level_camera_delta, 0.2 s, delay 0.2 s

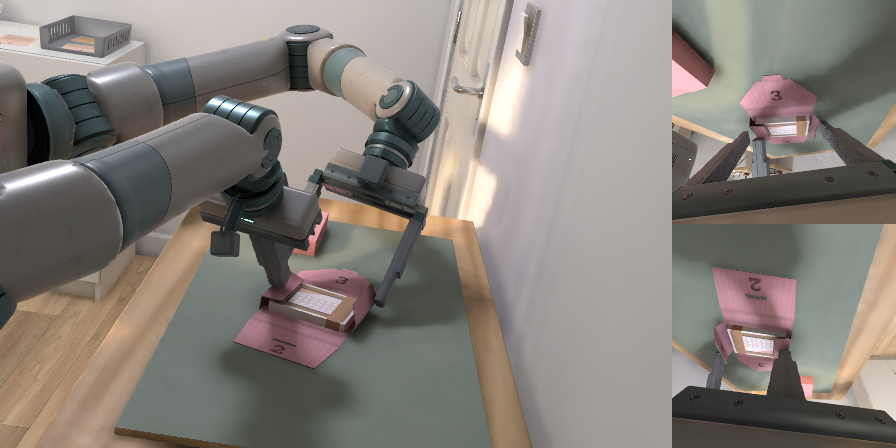R -10 440 880, 21 82 54, -93 0 36, 0. L 56 442 898, -31 70 -64, 93 8 -36, 128. Base. Camera 486, 5 38 92, 99 -14 0

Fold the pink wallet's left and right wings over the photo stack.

R500502500500500500500 L495519501497500491500 B500500500
